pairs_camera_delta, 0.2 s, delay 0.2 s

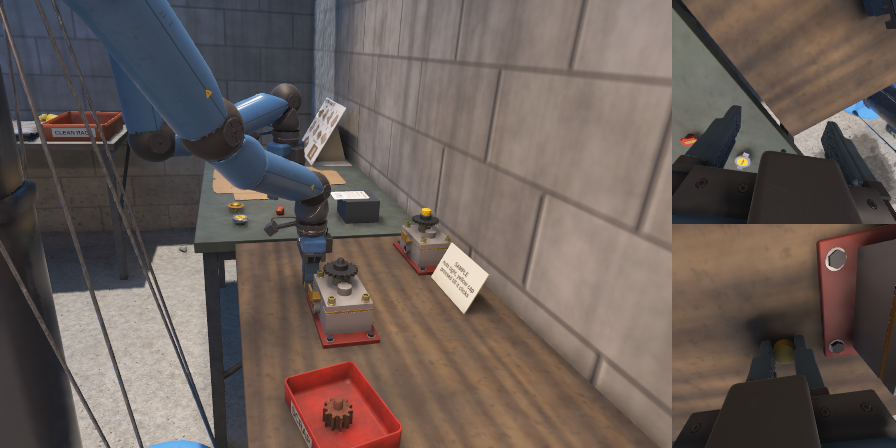R -60 133 1053, -4 93 36, 22 36 -91, 25. L -128 -88 1178, -4 93 36, -53 28 -80, 94. Base. Camera 517, 4 -93 -36

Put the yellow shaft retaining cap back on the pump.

R: position x=+0 y=-5 z=-2 grip=-24 | L: position x=+0 y=+0 z=+0 | base forward=+0 left=+0 turn_left=+0.0
